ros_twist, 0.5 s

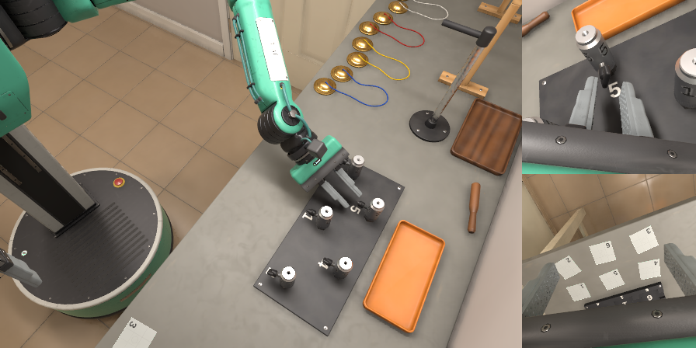R 551 -76 240, 0 0 -100, 0 100 0, 110. L 739 468 42, 84 12 -52, -16 -87 -46, 24. Camera 845 105 694, -36 36 -86, 72 70 -1

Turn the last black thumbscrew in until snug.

right_twist: {linear: {x: 0.000, y: 0.001, z: 0.000}, angular: {x: 0.00, y: 0.00, z: 0.00}}
right_gripper: {position: 0.110}
left_twist: {linear: {x: -0.066, y: 0.000, z: 0.010}, angular: {x: -1.79, y: -0.23, z: 1.06}}
left_gripper: {position: 0.024}
